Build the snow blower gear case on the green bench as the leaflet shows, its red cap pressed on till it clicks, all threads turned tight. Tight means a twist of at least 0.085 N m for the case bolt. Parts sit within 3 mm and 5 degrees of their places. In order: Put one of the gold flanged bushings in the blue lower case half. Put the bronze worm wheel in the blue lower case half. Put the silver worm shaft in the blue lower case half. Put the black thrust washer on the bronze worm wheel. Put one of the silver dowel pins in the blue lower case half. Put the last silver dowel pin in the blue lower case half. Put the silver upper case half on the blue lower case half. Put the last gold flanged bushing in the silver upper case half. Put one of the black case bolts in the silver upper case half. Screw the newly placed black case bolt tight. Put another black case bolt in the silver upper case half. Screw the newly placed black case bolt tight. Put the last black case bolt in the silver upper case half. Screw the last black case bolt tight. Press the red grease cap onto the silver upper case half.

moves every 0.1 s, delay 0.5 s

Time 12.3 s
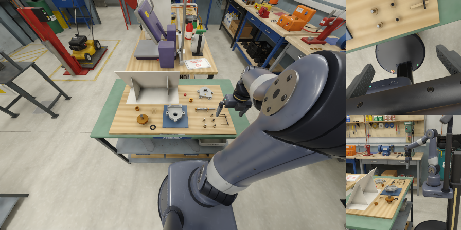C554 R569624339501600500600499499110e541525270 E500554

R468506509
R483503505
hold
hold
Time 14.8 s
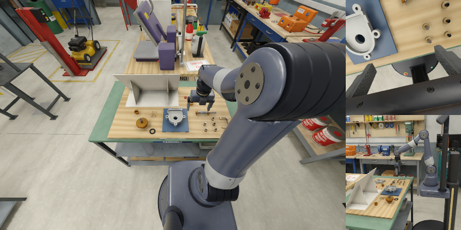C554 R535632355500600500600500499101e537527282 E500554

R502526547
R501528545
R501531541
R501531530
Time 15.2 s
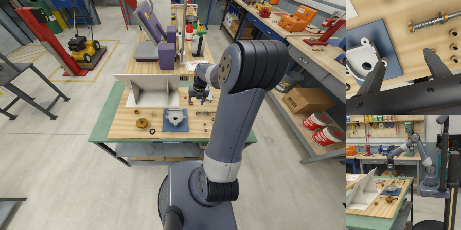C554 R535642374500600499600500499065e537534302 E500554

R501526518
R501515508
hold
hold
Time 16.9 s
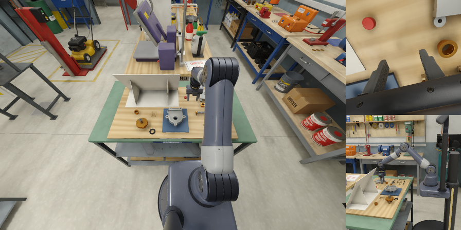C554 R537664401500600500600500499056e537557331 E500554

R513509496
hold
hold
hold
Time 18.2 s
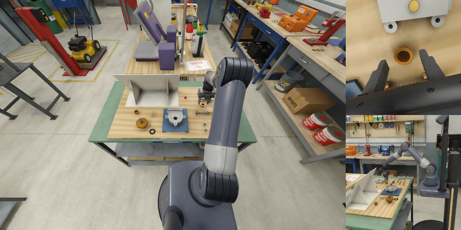C554 R557669397500600500600500499056e547558330 E500554

R501499499500500500460
R501499499500500500460
R500499499500500500463
hold
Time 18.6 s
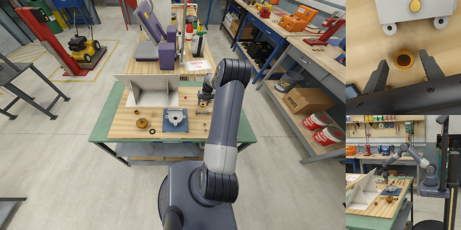C554 R557671397500600500600500499056e548559331 E500554

hold
hold
R494484495
R486470490
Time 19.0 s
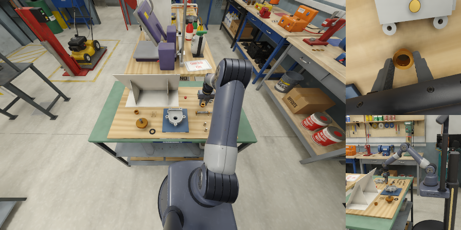C554 R557671397500600500600500499035e548559331 E500554

R474467482
R464473475
R457479470
R454484468
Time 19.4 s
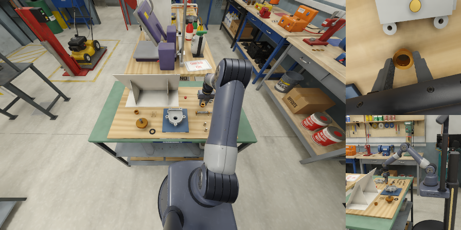C554 R557671396500600500600500499034e548559331 E500554

R454487469
R454487470
R454488469
R454491468
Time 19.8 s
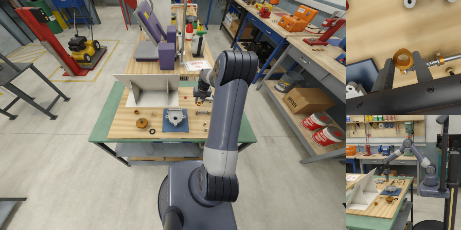C554 R544658388500600501600500499034e542548322 E500554

R454497469
R458505472
R474518482
R490525492
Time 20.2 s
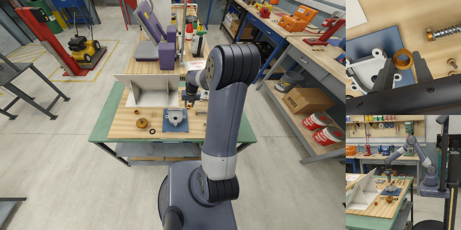C554 R524652375501600501600500499034e532540311 E500554

R498518498
hold
hold
hold
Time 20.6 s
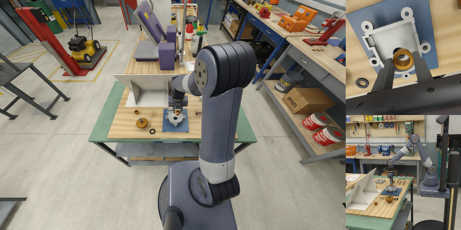C554 R505653363500600500600500499034e525536304 E500554

R501501499
R501502498
R501503498
R501503499
R501503499
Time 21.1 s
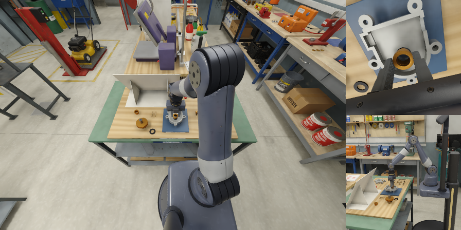C554 R503659362500600500600500499034e522538307 E500554

R501504499
R501506500
R501507500
R501507499
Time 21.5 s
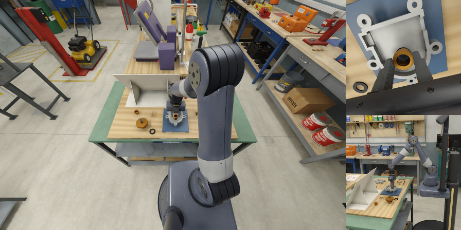C554 R503660362500600500600500499034e522538307 E500554

R501507499
hold
hold
R500502500500500500511
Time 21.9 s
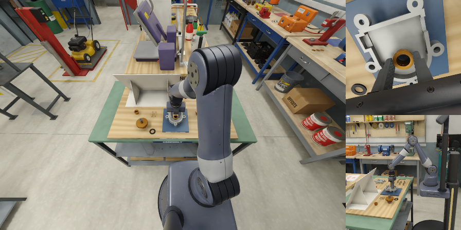C554 R503662362500600500600500499034e521539309 E500554

hold
hold
hold
R500498499
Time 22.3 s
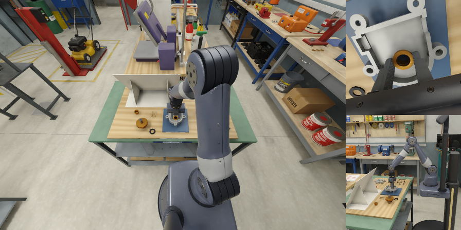C554 R503665362500600500600500499034e521540310 E500554

R500487499
R497473499
R484468497
R468471494500500500495
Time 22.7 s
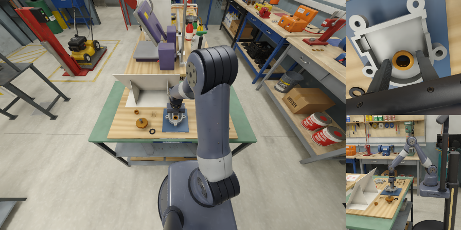C554 R503665362500600500600500499045e521541310 E500554

R457478493
R453486492
R451491492
R451493492
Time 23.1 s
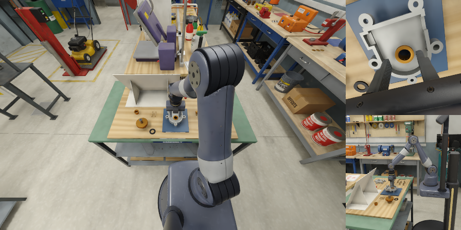C554 R502658362500600500600500499045e522538307 E500554

R451494492
R451495492
R451498492
R452502492
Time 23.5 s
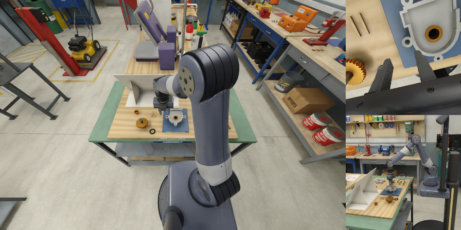C554 R483649359500600500600500499040e516536301 E500554

R465510494
R478516496
R490512498
hold
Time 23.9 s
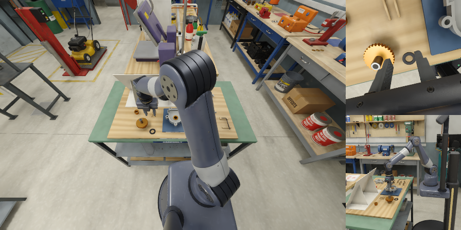C554 R461647355500600500600500499040e506539301 E500554

hold
hold
hold
R501509498
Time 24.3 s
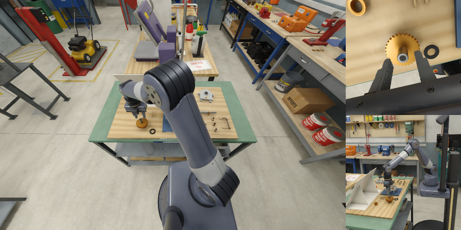C554 R448652353500600500600500499040e497545303 E500554

R502519496
R501524496
R501521498
R501511499501500500500
R501503499
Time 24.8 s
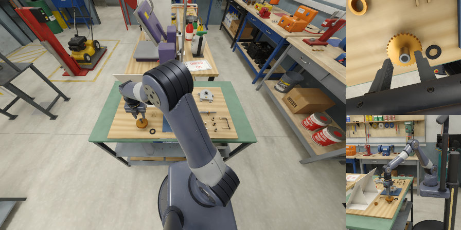C554 R447653353500600500600500499040e496546303 E500554

R501499499
R501499500500500500460
hold
hold
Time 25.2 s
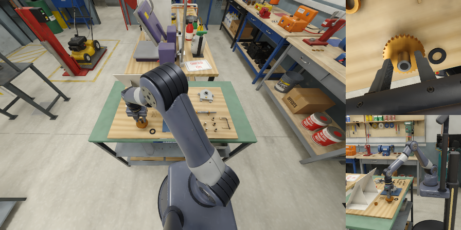C554 R447662352500600500600500499040e494549305 E500554

hold
hold
hold
hold
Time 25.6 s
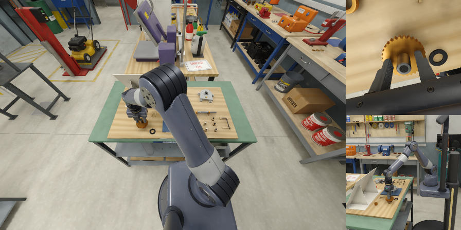C554 R447663352500600501600500499039e493549305 E500554

hold
R501483499
R503467499
R514456501
R528457504
R542467507
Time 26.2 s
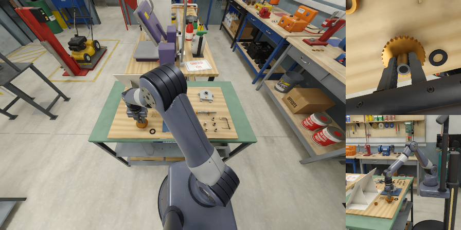C554 R447663352500600500600500499022e493549306 E500554

R551479508
R555488508
R557491509
R556493509
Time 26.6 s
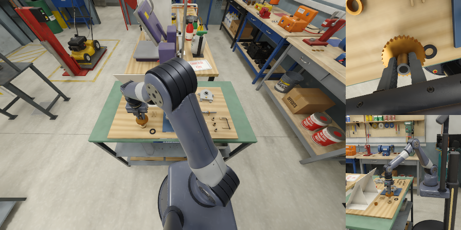C554 R451650353500600501600500499022e498544302 E500554

R557495509
R556500508500500501500
R551506508
R536516506
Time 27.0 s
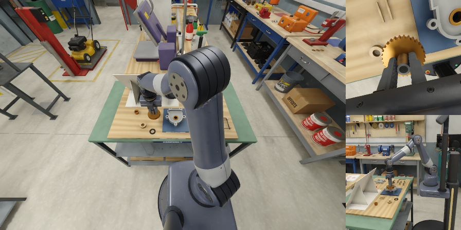C554 R472642356500600501600500499022e511536298 E500554

R518522503
R506516500
hold
hold
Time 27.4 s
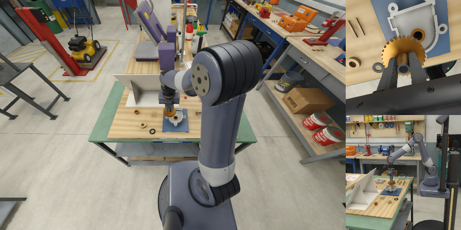C554 R496642360499600501600501499022e522533296 E500554

hold
R500497500
R500498501
R500499500
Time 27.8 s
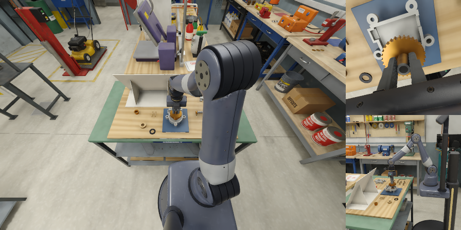C554 R504650362499600501600501499022e524534300 E500554

R501501499
R501502499
R501502499
R501504500
R501506499
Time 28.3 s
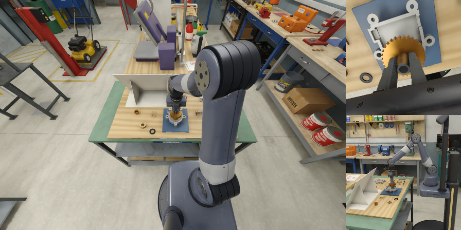C554 R503649362499600501600501499022e524535301 E500554

R501509499
R500511499
R500510500
R501508500
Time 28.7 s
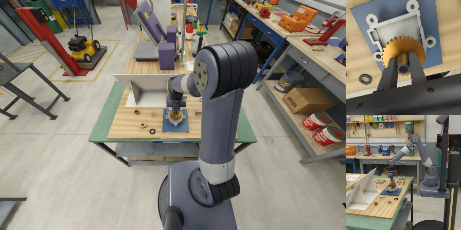C554 R503651362499600501600501499022e524535302 E500554

R501503500
hold
hold
R501500499501500500510
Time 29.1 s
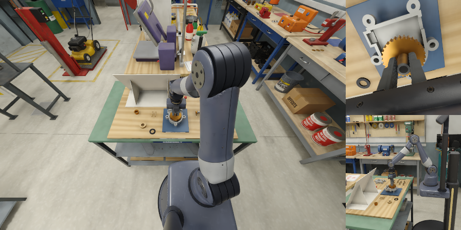C554 R503656362499600501600501499022e523537304 E500554

hold
hold
hold
R500491499
R500476499
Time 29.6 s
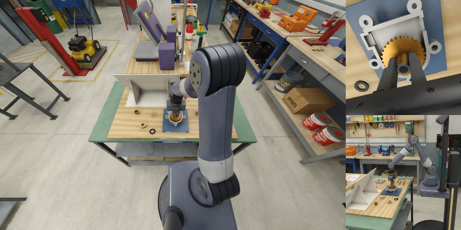C554 R503659362499600500600501499022e522538306 E500554

R509467501500506500500
R523468504499515500500
R536479508499524500503
R545493510500531500500
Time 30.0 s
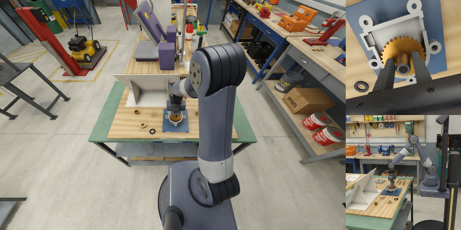C554 R503659362499600501600501499032e522538306 E500554

R550504511500534500500
R551509511500534500500
R550510511500533500500
R550511511500534499500
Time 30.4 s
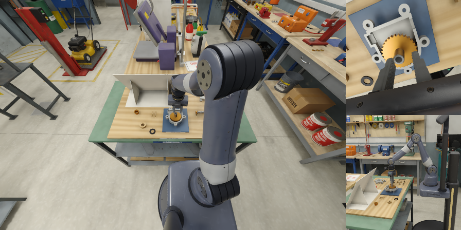C554 R508647363499600501599501488032e526534300 E500554

R551511511500535499500
R550511511500534499500
R550513511500534500500
R549517511500533500500
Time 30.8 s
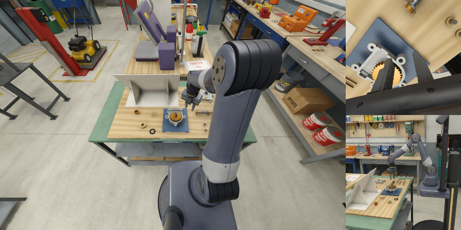C554 R528647368499600501582501443035e534534302 E500554

R542521509500528499500
R530524506500520499500
R516520503500511499500
R506510501
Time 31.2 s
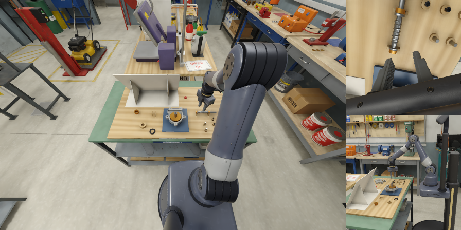C554 R550652373500600500543501410035e543538308 E500554

R501501500501501500500
hold
R500499499500500500500
R500505499
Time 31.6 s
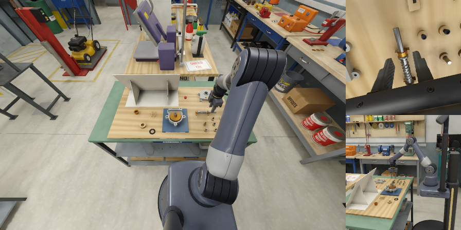C554 R568661377499600500502500400035e552545316 E500554

R501513500
R502519501
R501520500
R500515499
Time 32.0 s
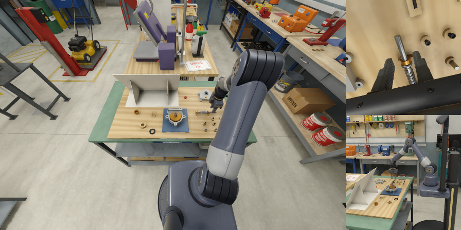C554 R570664377500600501498501400035e553546317 E500554

R500507499
hold
hold
R500499499500501500465
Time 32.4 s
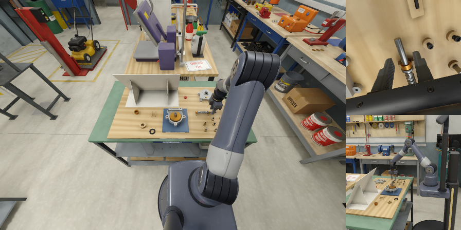C554 R570669377500600500498500400035e554549320 E500554

hold
hold
hold
hold
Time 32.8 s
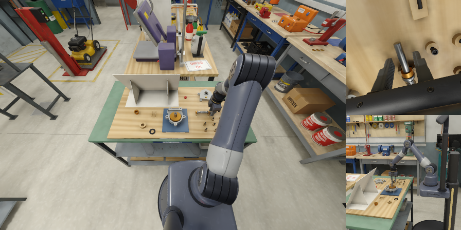C554 R570673377500600500498500400035e555551322 E500554

hold
hold
hold
R498483500
